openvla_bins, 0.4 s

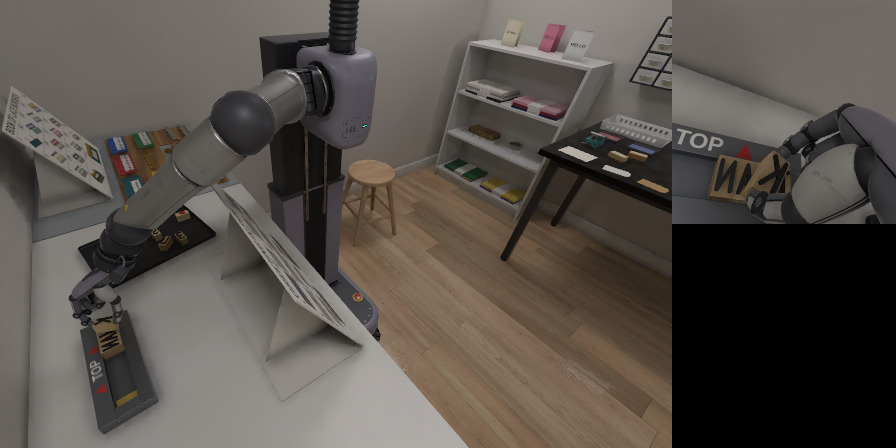R -443 185 605, 9 93 37, -98 16 -15, 19, tips 13 17 104, 13 60 105, 5 38 53, -9 36 47. Base. Camera 1416, 4 -78 -63

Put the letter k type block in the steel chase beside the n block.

139 145 113 140 86 94 14 128 128 128 128 128 128 128 128 128 128 128 128 128 128 128
